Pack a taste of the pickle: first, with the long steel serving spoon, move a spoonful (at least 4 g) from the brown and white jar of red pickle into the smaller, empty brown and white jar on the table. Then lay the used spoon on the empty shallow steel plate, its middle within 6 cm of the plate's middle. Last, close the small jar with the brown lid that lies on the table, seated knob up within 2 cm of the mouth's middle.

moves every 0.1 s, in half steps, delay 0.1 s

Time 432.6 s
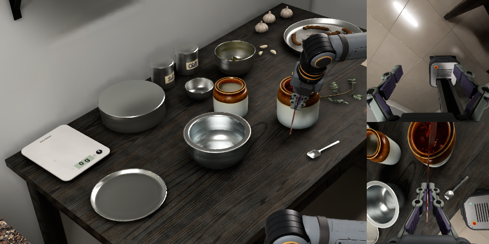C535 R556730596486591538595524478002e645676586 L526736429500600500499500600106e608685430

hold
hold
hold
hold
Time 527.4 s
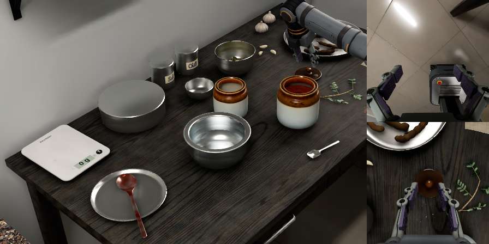C535 R577748684525593528575500434045e616705607 L527805429500600500499500600106e608754430

hold
hold
hold
R510508500
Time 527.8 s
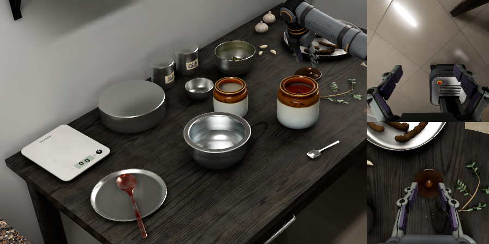C535 R577748684525593528575500434045e616705607 L527805429500600500499500600106e608754430

R516518502502500501500
R518526503
R513530502
R508530499
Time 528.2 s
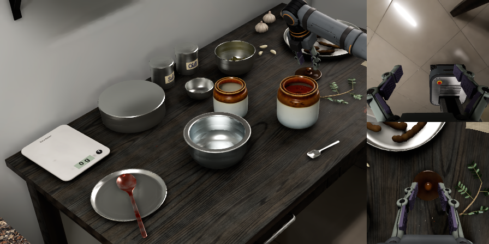C535 R579751684525593528575500434045e618705607 L527805429500600500499500600106e608754430

R504530498
R502520497
hold
hold
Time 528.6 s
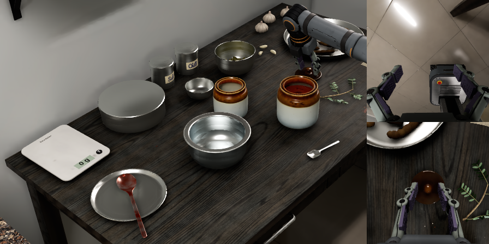C535 R579756685525593528575500434045e618707607 L527805429500600500499500600106e608754430

hold
R502498497500500500460
R502498497500500500460
R504498498500500500460
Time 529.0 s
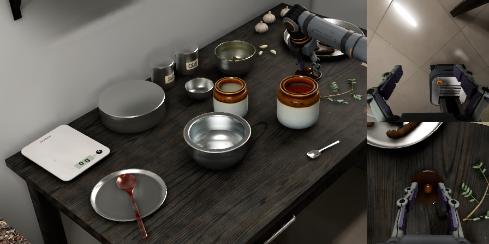C535 R579756684525593528575500434045e618707607 L527805429500600500499500600106e608754430

R504496498501500498460
R504496498501500498466
hold
hold
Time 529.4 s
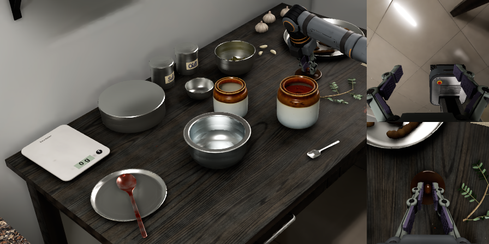C535 R579756685525593528575500434018e618707607 L527805429500600500499500600106e608754430

hold
hold
hold
hold
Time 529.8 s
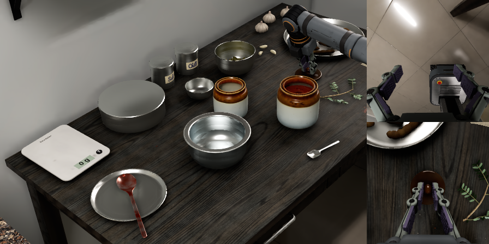C535 R579756685525593528575500434018e618707607 L527805429500600500499500600106e608754430

hold
R502496494
R503496492
hold
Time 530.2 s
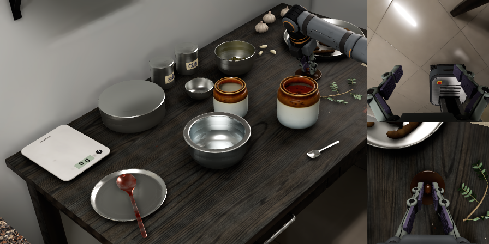C535 R579756684525593528575500434018e618707607 L527805429500600500499500600106e608754430

hold
hold
hold
hold
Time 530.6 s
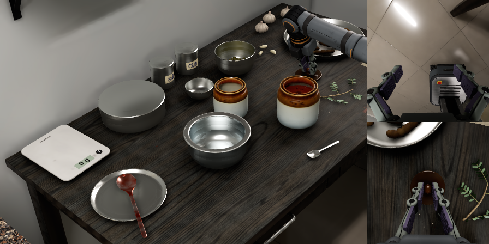C535 R579756684525592528575500434018e619707607 L527805429500600500499500600106e608754430

hold
hold
hold
hold
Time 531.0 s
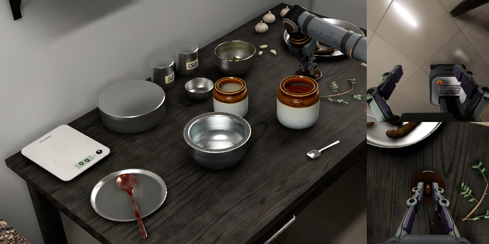C535 R579756684525592528575500434018e619707607 L527805429500600500499500600106e608754430

hold
hold
hold
hold
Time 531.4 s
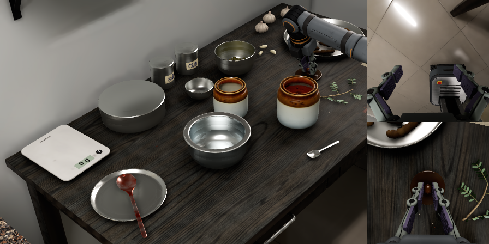C535 R579756684525592528575500434018e619707607 L527805429500600500499500600106e608754430

hold
hold
hold
hold
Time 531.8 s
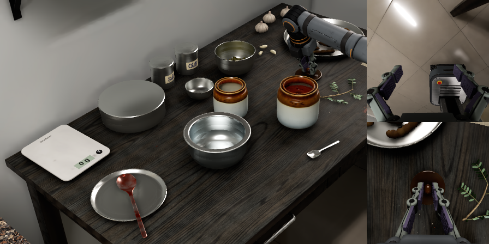C535 R579756684525592528575500434018e619707607 L527805429500600500499500600106e608754430

hold
hold
hold
hold
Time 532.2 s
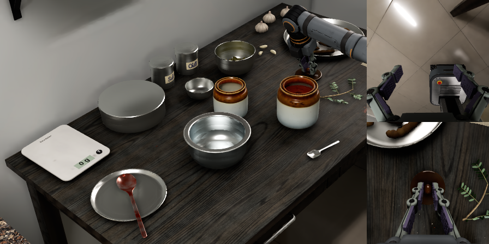C535 R579756684525592528575500434018e619707607 L527805429500600500499500600106e608754430

hold
hold
hold
hold
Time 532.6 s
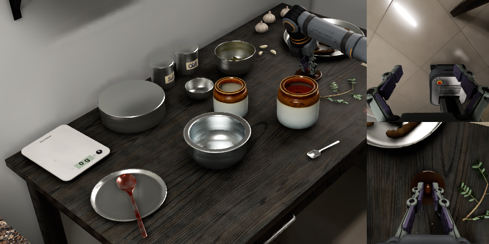C535 R579756684525592528575500434018e619707607 L527805429500600500499500600106e608754430

hold
hold
hold
hold
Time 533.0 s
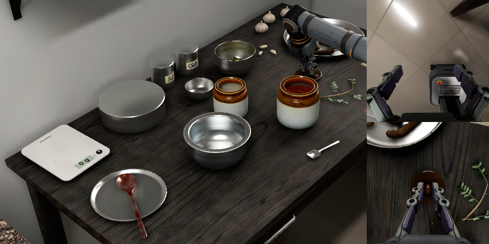C535 R579756684525592528575500434018e619707607 L527805429500600500499500600106e608754430

hold
hold
hold
hold
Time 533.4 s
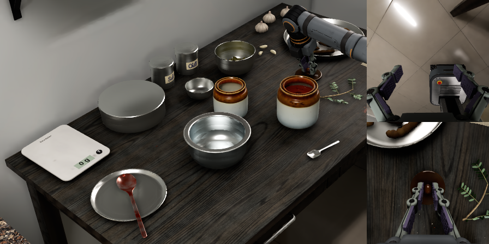C535 R579756684525592528575500434018e619707607 L527805429500600500499500600106e608754430

hold
hold
hold
hold
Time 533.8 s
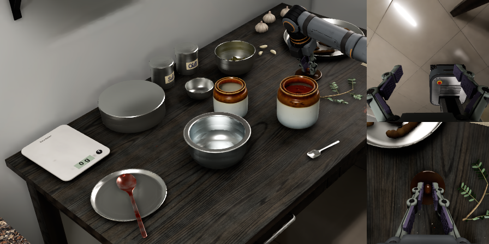C535 R579756684525592528575500434018e619707607 L527805429500600500499500600106e608754430

hold
hold
hold
hold
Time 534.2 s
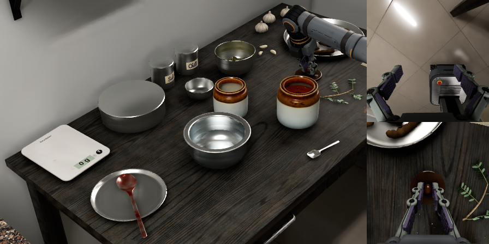C535 R579756684525592528575500434018e619707607 L527805429500600500499500600106e608754430

hold
R500494497502498501500
R484476491500488500500
R465452484500476500500
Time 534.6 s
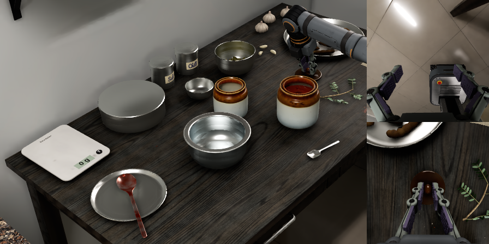C535 R579756684525592529575500434018e619707607 L527805429500600500499500600106e608754430

R441432472500460500500
R423420463500446500500
R413420454499438502500
R411426450499434502500
